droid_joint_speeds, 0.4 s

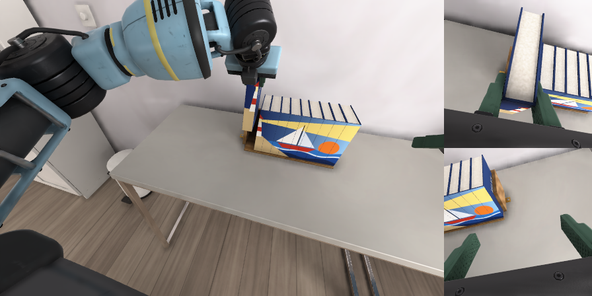R joints 136 71 -85 128 -117 76 61, 543 -317 264, 76 -1 -65, -2 -100 0, 110. L joints 135 21 -85 85 -118 81 65, 683 78 290, 72 -1 -70, -1 -100 1, 33. Torso joints 357. Base. Head 17 42. Camera 212 24 464, 71 22 -67, 30 -96 0

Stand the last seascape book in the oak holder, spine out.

[0.00, 0.00, 0.00, 0.00, 0.00, 0.00, 0.00, 0.00, -0.02, -0.05, 0.00, -0.11, -0.01, -0.04, -0.03, 0.80, 0.000, 0.000, 0.000, 0.000, 0.00, 0.00]
